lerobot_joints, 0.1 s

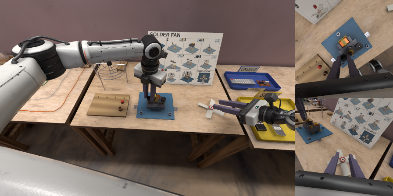R joints 22 50 -28 86 -84 46 -55, 573 -252 64, 53 64 -57, 77 -64 0, 37. L joints 82 22 -90 80 83 -86 -141, 515 96 98, 0 0 -100, -34 -94 0, 23. Torso joints 378. Base. Head 13 51. Camera 143 17 561, 61 14 -78, 23 -97 0
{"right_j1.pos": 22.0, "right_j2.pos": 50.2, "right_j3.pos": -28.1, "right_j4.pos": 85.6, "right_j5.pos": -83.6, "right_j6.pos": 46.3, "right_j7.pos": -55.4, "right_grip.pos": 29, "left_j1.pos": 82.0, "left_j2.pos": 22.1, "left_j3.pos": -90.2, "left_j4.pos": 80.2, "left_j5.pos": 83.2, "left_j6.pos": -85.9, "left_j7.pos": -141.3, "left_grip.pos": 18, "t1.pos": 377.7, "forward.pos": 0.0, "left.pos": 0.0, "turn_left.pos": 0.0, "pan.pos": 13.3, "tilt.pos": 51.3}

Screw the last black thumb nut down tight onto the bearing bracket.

{"right_j1.pos": 22.0, "right_j2.pos": 50.1, "right_j3.pos": -28.2, "right_j4.pos": 85.5, "right_j5.pos": -83.6, "right_j6.pos": 46.3, "right_j7.pos": -55.4, "right_grip.pos": 29, "left_j1.pos": 82.4, "left_j2.pos": 22.1, "left_j3.pos": -90.9, "left_j4.pos": 80.4, "left_j5.pos": 83.5, "left_j6.pos": -85.3, "left_j7.pos": -165.1, "left_grip.pos": 12, "t1.pos": 377.6, "forward.pos": 0.0, "left.pos": 0.0, "turn_left.pos": 0.0, "pan.pos": 13.2, "tilt.pos": 51.3}
